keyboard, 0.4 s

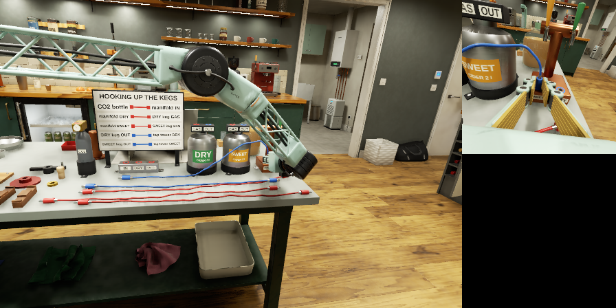R 201 428 1182, -18 31 93, 98 0 19, 17. Camera 497, 2 33 94, 100 -5 0

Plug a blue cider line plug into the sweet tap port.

> d1 r7 s2 z12
